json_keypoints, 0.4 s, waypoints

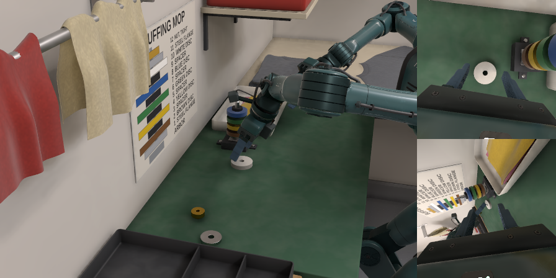R 448 -122 113, 59 66 -46, -31 -35 -89, 50. L 531 112 47, 42 -8 -90, -18 -98 0, 73. Base. Camera 229 1330 700, 28 -85 -44, -95 -30 -1
{"right": {"points": [376.9, -201.6, 168.5, 458.7, -110.2, 144.2, 437.1, -134.5, 81.8]}, "left": {"points": [480.6, 120.6, 154.9, 523.3, 65.8, 46.6, 539.6, 157.3, 46.6]}, "base": [0.0, 0.0, 0.000]}

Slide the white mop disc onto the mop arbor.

{"left": {"points": [481.1, 119.7, 132.3, 524.0, 66.4, 24.0, 539.8, 154.8, 24.0]}, "base": [-0.1, -0.2, 0.000]}
